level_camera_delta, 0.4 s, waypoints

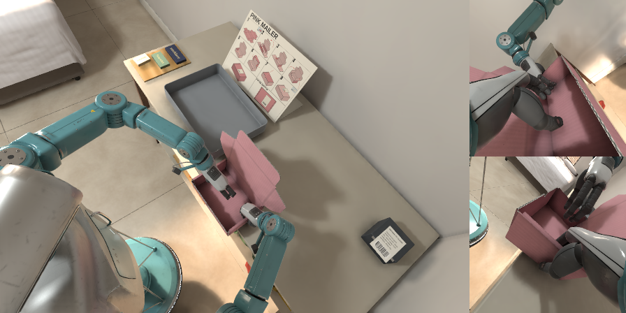R 133 947 217, 3 100 -3, -58 4 82, 4, tips 15 37 123, 19 56 124, 5 57 122. L 30 886 311, 21 98 1, -72 15 67, 55, tips 15 -12 124, 21 -82 125, 4 -82 125. Base. Camera 1767, 8 89 45, 100 -9 0

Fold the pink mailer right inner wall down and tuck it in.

R500514497498500500496t503523490i500485494m500496499 L494474460490474487501t500500500i500500500m500500500 B500500500
